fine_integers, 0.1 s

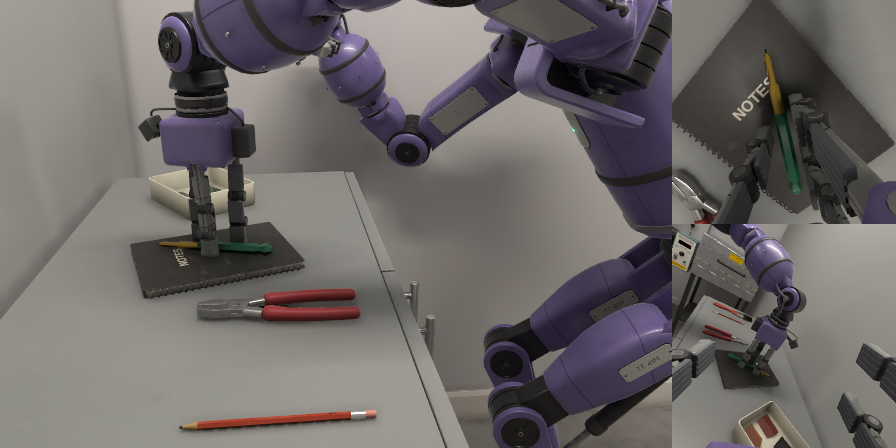R 560 20 265, 6 100 -7, 94 -3 34, 128. L 582 339 34, 0 0 -100, 1 -100 0, 25. Camera 295 1025 339, 16 -91 -37, -99 -17 -1
56043,2020,26513,-11171,-15035,-14607,12793,58192,33922,3393,-31382,-221,47,2479

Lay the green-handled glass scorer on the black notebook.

56041,2019,26520,-11171,-15035,-14609,12796,58001,33854,5424,-31344,-224,-158,3209
